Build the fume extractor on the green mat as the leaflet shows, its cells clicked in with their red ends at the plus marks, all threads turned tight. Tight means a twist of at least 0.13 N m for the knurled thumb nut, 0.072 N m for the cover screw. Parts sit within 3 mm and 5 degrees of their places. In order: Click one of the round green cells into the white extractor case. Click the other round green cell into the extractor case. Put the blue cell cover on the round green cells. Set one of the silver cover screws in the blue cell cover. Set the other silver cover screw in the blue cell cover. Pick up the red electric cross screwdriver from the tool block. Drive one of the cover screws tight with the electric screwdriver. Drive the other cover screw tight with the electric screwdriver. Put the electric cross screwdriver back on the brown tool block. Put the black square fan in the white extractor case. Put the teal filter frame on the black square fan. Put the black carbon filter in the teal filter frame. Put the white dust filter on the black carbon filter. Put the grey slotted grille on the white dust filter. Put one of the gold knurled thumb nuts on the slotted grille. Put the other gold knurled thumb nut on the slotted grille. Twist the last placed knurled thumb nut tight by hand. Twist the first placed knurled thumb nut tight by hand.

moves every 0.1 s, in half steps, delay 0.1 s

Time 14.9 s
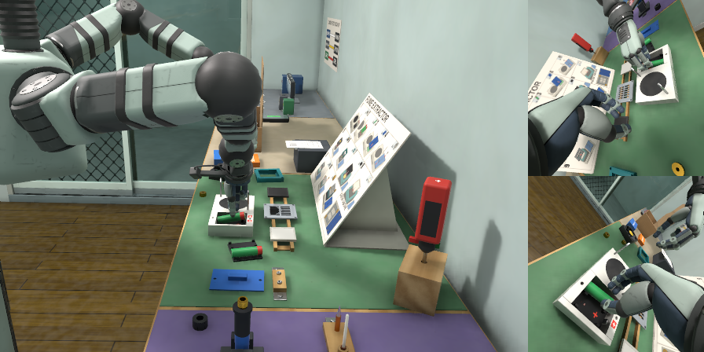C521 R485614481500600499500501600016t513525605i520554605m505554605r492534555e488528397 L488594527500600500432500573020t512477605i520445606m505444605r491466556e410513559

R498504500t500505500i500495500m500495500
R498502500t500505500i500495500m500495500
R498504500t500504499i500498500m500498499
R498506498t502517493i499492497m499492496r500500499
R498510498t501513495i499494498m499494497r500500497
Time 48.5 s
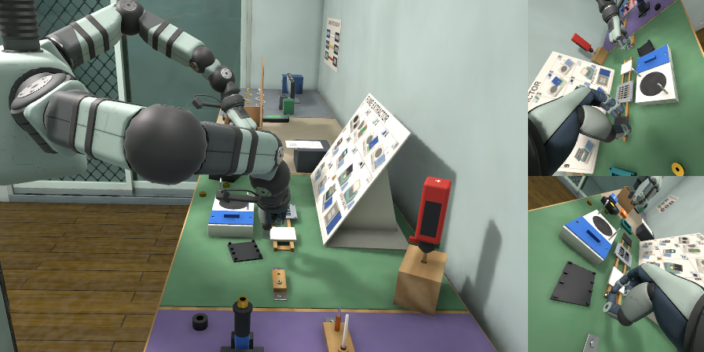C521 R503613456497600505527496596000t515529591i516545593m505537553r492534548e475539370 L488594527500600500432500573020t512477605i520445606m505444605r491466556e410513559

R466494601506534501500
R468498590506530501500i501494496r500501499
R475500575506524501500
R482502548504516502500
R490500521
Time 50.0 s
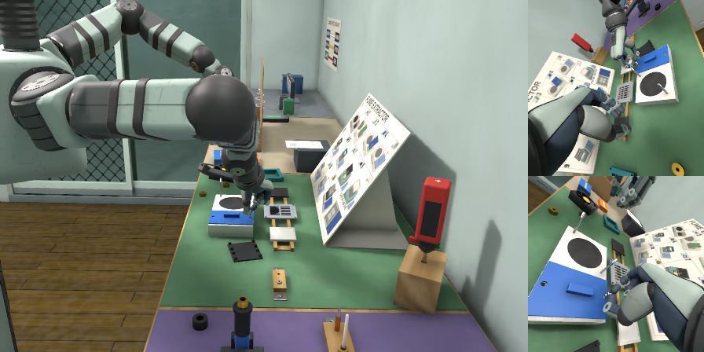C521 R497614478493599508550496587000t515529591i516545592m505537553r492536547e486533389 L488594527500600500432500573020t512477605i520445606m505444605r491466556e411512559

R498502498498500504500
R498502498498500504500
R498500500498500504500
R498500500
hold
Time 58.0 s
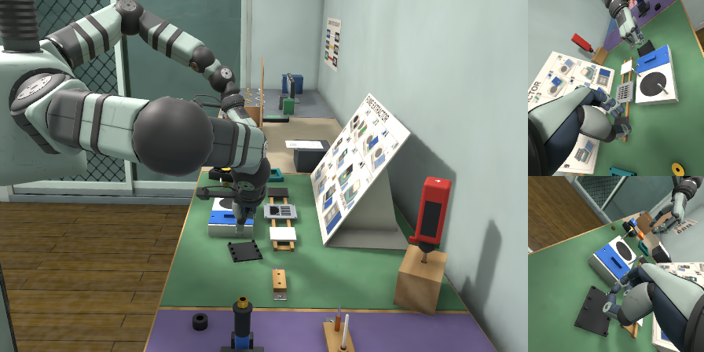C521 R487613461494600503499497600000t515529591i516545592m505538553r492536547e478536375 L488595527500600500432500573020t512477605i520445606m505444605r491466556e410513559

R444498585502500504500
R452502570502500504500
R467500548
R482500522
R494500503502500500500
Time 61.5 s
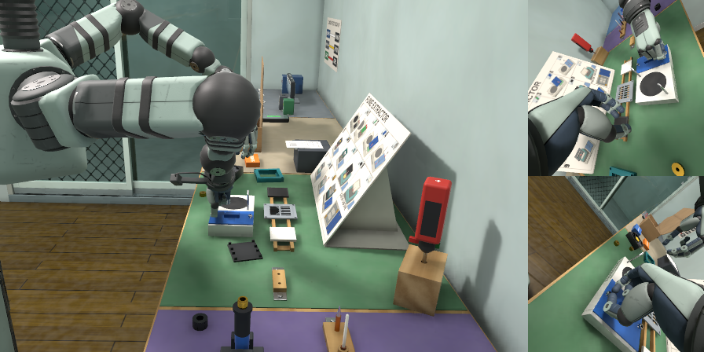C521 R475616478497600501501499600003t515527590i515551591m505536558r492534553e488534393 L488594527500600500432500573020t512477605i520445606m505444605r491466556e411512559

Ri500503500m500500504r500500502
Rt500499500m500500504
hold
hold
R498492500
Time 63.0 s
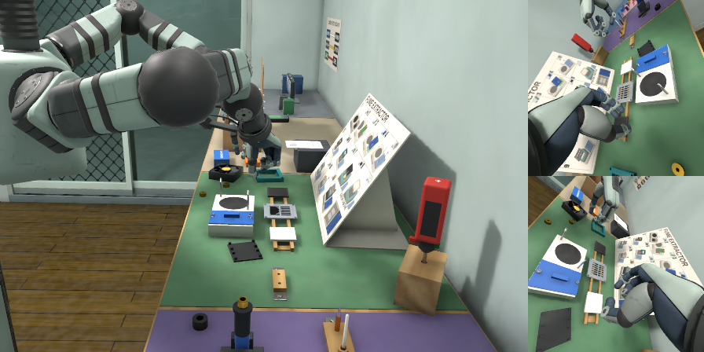C521 R506583460499600502559499581010t514523590i515556591m505536563r492534555e475524374 L488595527500600500432500573020t512477605i520445606m505444605r491466556e411513559

R602452440498562498500
R602456440498562498500
R604460440498562498500
R604462440498562498500
R606464439498564500500
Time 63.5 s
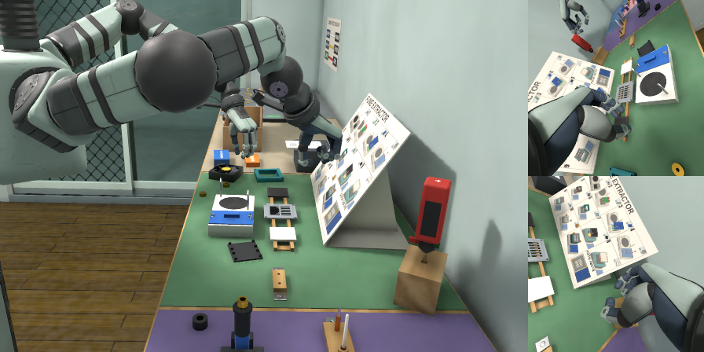C521 R533572444500600501593500537010t514523590i515556591m505536563r492534555e475518378 L488594527500600500432500573020t512477605i520445606m505444605r491466556e411513559

R606464439498564500500
R605468437496564498500
R604470440496562498500
R594474445498556498500
R585478452498552500500e527486612
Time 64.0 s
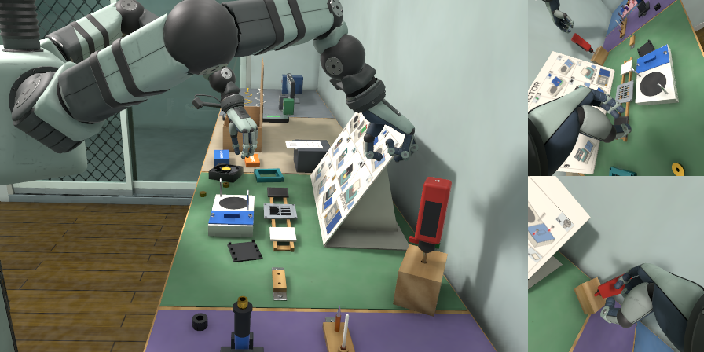C521 R561564428499600501598501482010t514523590i515556591m505536563r492534555e481510396 L488594527500600500432500573020t512477605i520445606m505444605r491466556e410512559

R572480457498544498500e530498617
R557480467498534498500e526516616
R543488475498526498500e525538612
R525488487498516496500
hold
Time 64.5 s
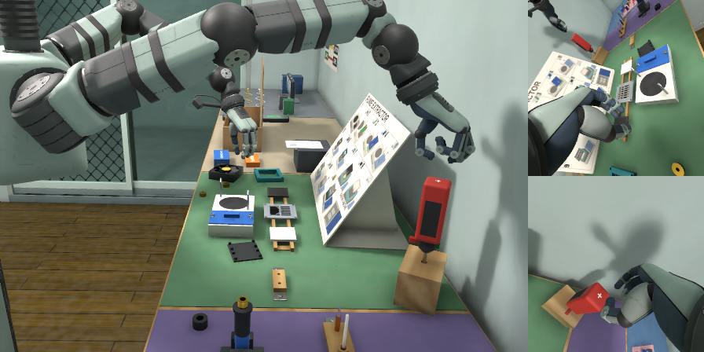C521 R575560420499600500589501454010t514523590i515556591m505536563r492534555e487514422 L488595527500600500432500573020t512477605i520445606m505444605r491466556e410513559

hold
hold
hold
hold
R494502503
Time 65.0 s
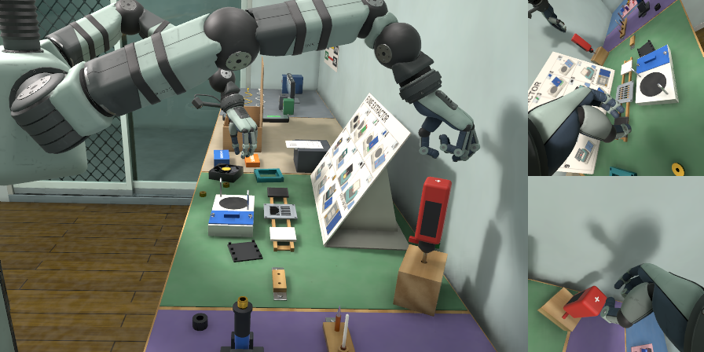C521 R575560420500600500589500453010t514523590i515556591m505536563r492534555e487514422 L488594527500600500432500573020t512477605i520445606m505444605r491466556e410513559

R492502501
hold
R492498499
hold
hold
Rt500500501i500500502
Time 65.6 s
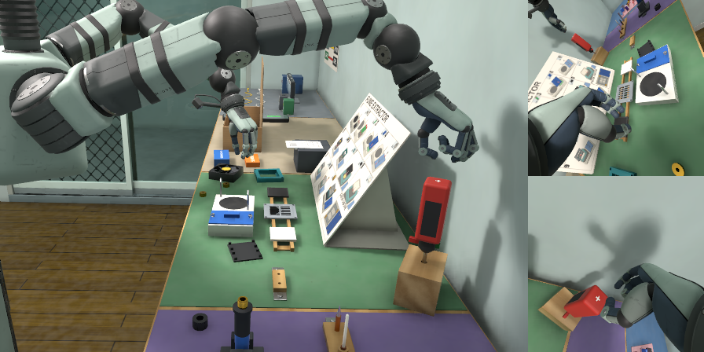C521 R575560420500600500589500454010t514523590i515556591m505536563r492534555e487514421 L488594527500600500432500573020t512477605i520445606m505444605r491466556e410513559

Rt500495506i499507508m499501508
Rt500484513i501519513m499508525
Rt501474512i502528510m499532539
Rt499472506i503522504m500545533
Rt498481501m501543517
Ri504506499m501526503
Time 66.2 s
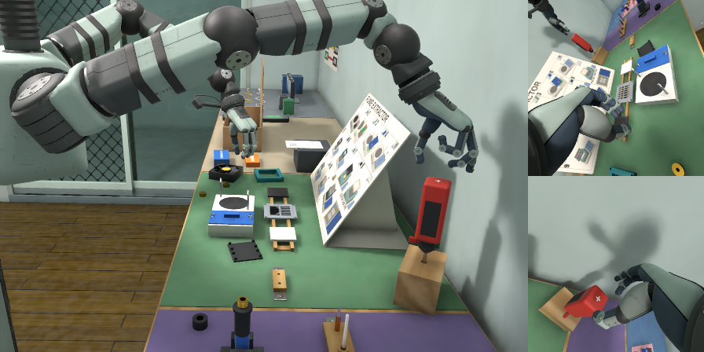C521 R575560420500600500589500454070t514495604i516585605m504571605r492534555e487514421 L488594527500600500432500573020t512477605i520445606m505444605r491466556e410513559

Rm501512499
hold
hold
R494502501t500503501i500498501m500499500
R494516499500498500500t500508501i500492501m500496500
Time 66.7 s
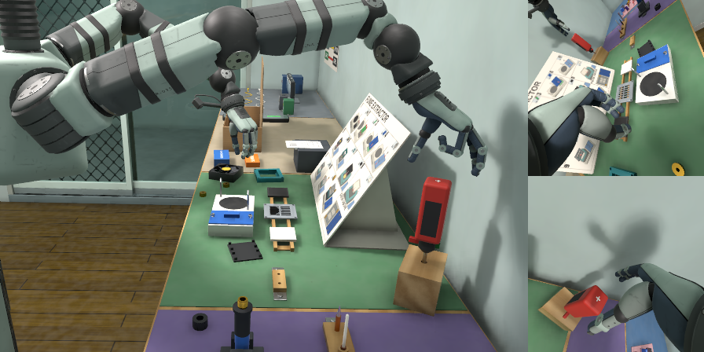C521 R575560420500600500589500454081t513490603i520589604m505589605r492534555e487514421 L488594527500600500432500573020t512477605i520445606m505444605r491466556e410513559

R494532499500496502500t500508501i500490501m500492500
R494536499500496500500t500506500i500490500m500490500
R496536498t500504500i500496500m500494500
R496532500500498500500t500505500i500497500m500495500
R494532503i500497500m500498500
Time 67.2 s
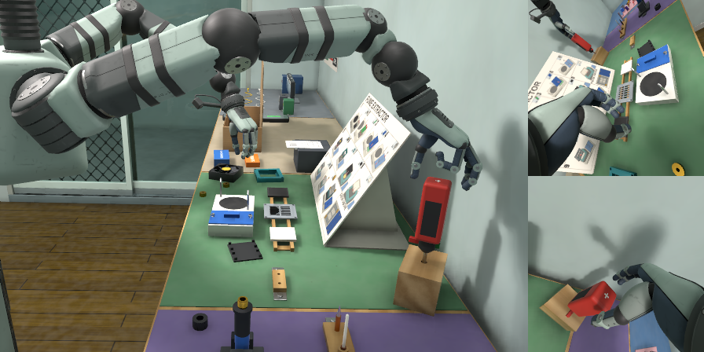C521 R575569419499600500590500456066t513500604i520577605m505579605r492534555e487515415 L488594527500600500432500573020t512477605i520445606m505444605r491466556e410513559

R494530503t500507500i500495500m500496500r500500498
R496528500t500501500i500499500m500499500r499500500
R496516498i500501500m500499500r500500501
Rr500500501
hold
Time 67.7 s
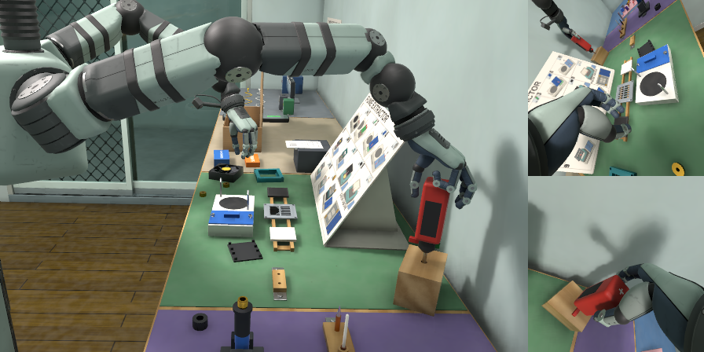C521 R575576419499600499590501456059t513504605i520575605m505576605r491534555e488517414 L488594527500600500432500573020t512477605i520445606m505444605r491466556e410513559

hold
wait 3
R496496500
hold
hold
hold
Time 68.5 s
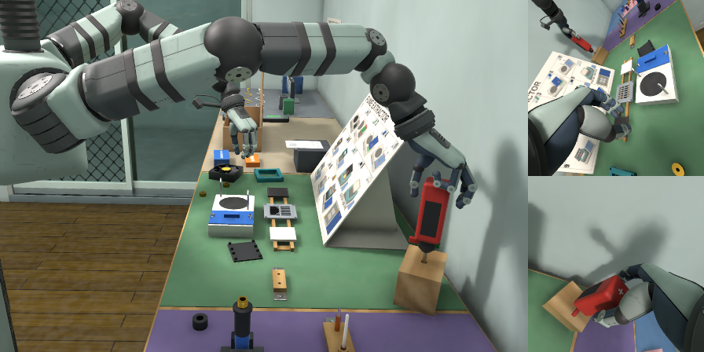C521 R575575420499600500590501456060t513503605i520575605m505576605r492534556e488517414 L488594527500600500432500573020t512477605i520445606m505444605r491466556e410513559

Rt500503500i500496500m500496500 Lt501495500i500504500m500503500
Rt500505500i500495500m500495500 Lt501494500i500506500m500505500
Ri500495500m500495500 Lt500494500i500506500m500505500
Rt500504500i500495500m500495500 Lt500495500i500506500m500505500
Rt500504500i500495500m500495500 Lt500495500i500506500m500505500
Rt500504500i500495500m500495500 Lt500495500i500507500m500505500
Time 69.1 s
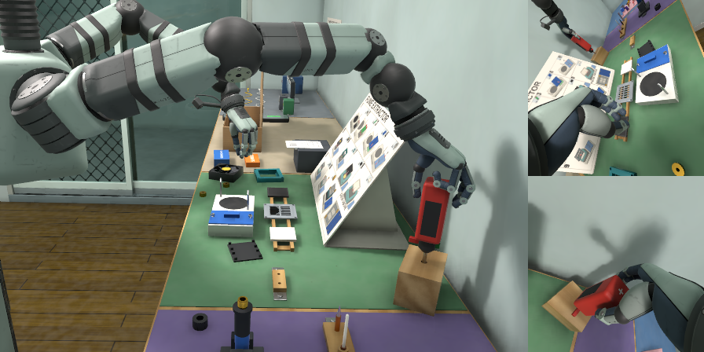C521 R575575420499600500590501456047t513509605i520568605m505569605r492534556e488517414 L488594527500600500432500573005t513469605i520453606m505451605r491466556e410513559

Rt500504500i500495500m500495500 Lt500495500m500505500
Rt500504500i500495500m500495500 Lt500495500m500505500
Rt500504500i500495500m500495500 Lt500495498i499504498m500502499
Rt500499500i500501500m500495500 Lt502484493i498508496m499507496r500500498
Rt500509499i500496499m500497499 Lt502481492i497509496m499508495
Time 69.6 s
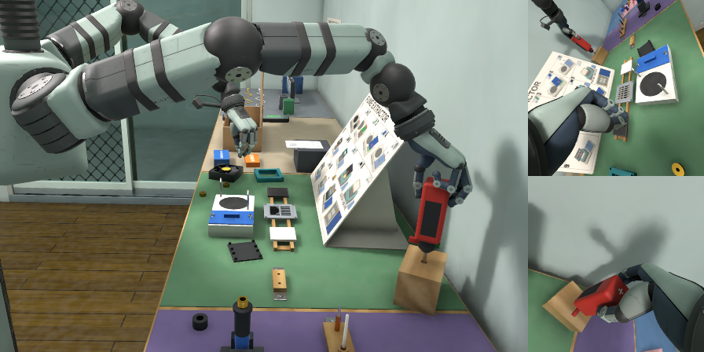C521 R575575420499600500590501456039t513511605i520563605m505563605r492534556e488517414 L488594527500600500432500573000t512463604i520458605m505457605r491466555e410513559

Rt502527494i499488498m500490497r500500498 Lt502486494i498507497m500507497r500500497
Rt504541485i498480495m499483493 Lt501496499i499503499m500502500
Rt504543482i498478493m499480491r500500497 Lt501498500i499502499m500501500r500500498
Rt505543481i497476492m499477491 Lt500498499r500500498
Ri497475492r500500498 Li499502500r500500498
Rr500500498 Lm500501499r500499498
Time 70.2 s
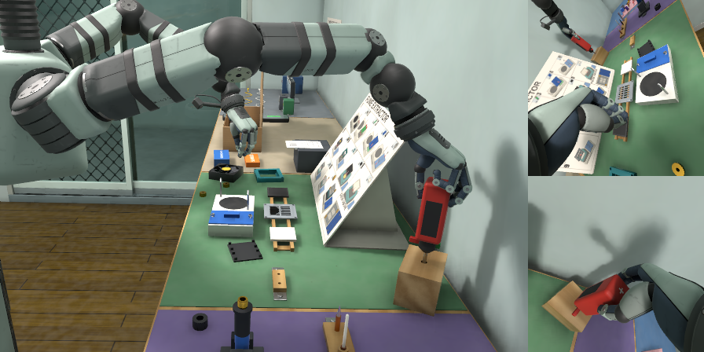C521 R575575420499600500590501456035t513515604i519563605m504562605r492534552e488517414 L488594527500600500432500573000t512463604i520457605m505457605r491466551e410513559

Rt504543481r500500498 Lr500499499
hold
Rr500500498 Lm500501500r500500501
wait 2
Rt503543481r500501498
hold
R496482500 L494504487500510500500
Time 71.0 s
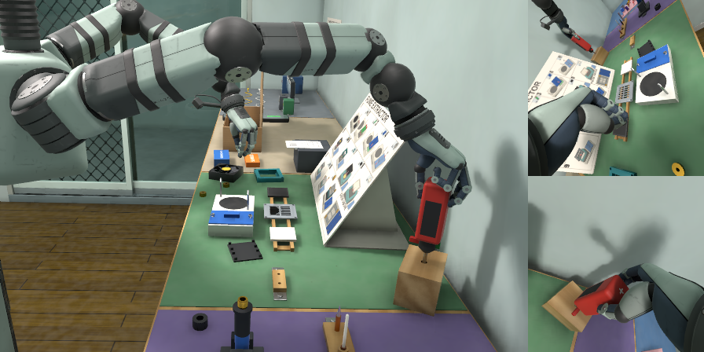C521 R575575420499600500590501456035t513514605i518563605m504562605r492535548e488517414 L488594527500600500432500573000t512463604i520457606m505456605r491465551e410513559

R496456500 L494510464500528500500
R496428500t503543481r500501499 L491520439500548500500
R494412499 L486532417500566500500
R488420503500498498500 L485546407500574500500
R481442508500494498500 L487558407500572500500
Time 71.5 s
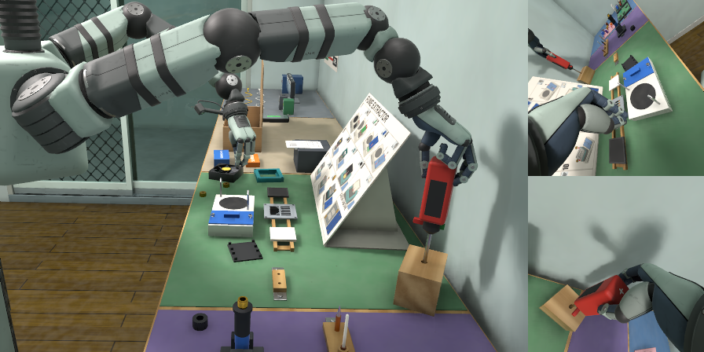C521 R575561420499600500590501456035t512514605i518563605m504562605r492536547e486513420 L486600512500600500465500594000t512463604i520458606m505456605r491465551e421517550

R468470516500484500500 L489558427500556500500
R449486530500472502500e480470430 L491548459500532500500
R434490542500462500500 L494538485500514498500
R418490558500452498500 L494530497i500502499
R403496570500442500500 L496524500
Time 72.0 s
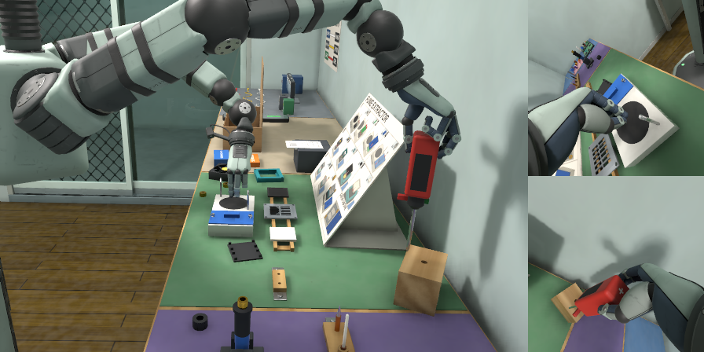C521 R565556427499600499598500478035t512514605i518562605m504562605r492536546e479505401 L485613499500600500500500600000t512463604i520458606m505456605r491465551e429526540

R396500577500436502500 L496520500500500500500
R394504577500434502500 L498520500
R396506577500434502500 L498520502t501493498i499503499m500503499
R398508576500434502500 Lt503477489i496510495m499510494
R400512578500434502500e495518472 Lt506464477i494517491m498517489r500500499
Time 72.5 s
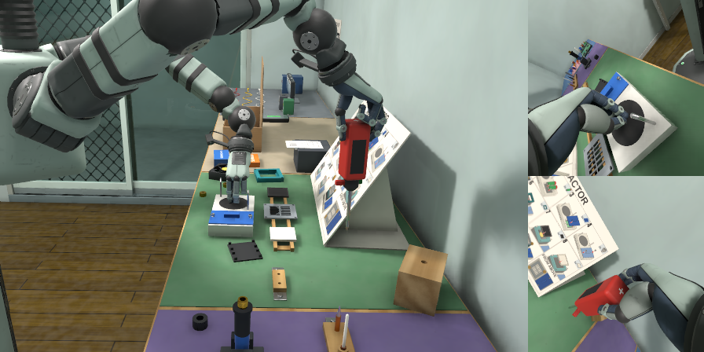C521 R538556446500600499594500535035t512514605i518562605m504562605r492536546e473506386 L485615499500600500500500600000t512463604i521459605m505457605r491465551e430528540

R400512578500434502500 Lt507462473i493519489m498518487r500500498
R400514576500436502500t503543481 Lt507466475
R398514578500436502500 Li494516490m498517488r500499498
R398516578500434504500 Lt506470479i495514492m498516490r500499498
R402518576500436504500
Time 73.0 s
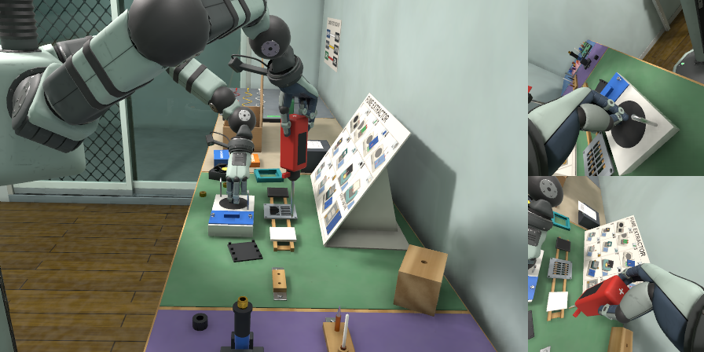C521 R512560465501600499559500581035t511514604i518562605m504562605r492536546e473508384 L485616498500600500500500600000t513457602i520462604m505459604r491465549e430528540

R419520562500448502500 Lt505471479m498515490
R439518547500460502500 Lt505472480
R465510528500476502500 Lt504475484i496512494m498512492r500499498
Lt502481488i497509496m498509494
Lt501488493i499505498m498506497r500499498
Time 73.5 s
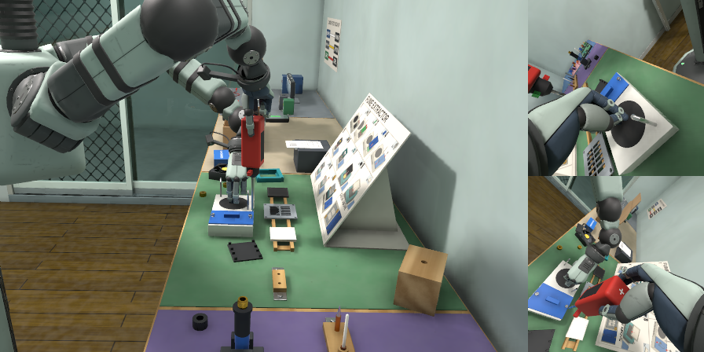C521 R496564477500600499526501597035t510514604i519562605m504562605r492536546e475507388 L485616498500600499500501600000t513457602i519462604m506458604r491464546e430528540

Lt498497497i501501500m497501500r500499498
Lt499502499i502498501m497499502
R498498502 Lt499503499i502497501m500498501r500500501
Lr500501503
R498500504 Lm500498502r500501504
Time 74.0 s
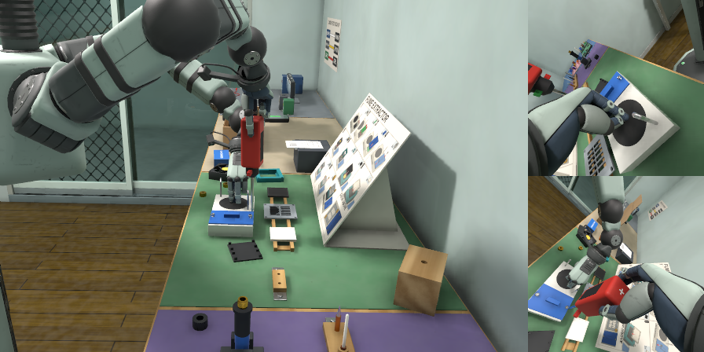C521 R496564477499600499526501597035t510514604i519562605m504562605r492536546e475507388 L486616498501600500500500600000t512461601i520462604m504458604r491463545e430528540

R500500504 Lt499500500i502496501r500501504
Lm499497502r500501503
Li503495502
Rt507543481i499476493m501477490 Lt498500500
hold
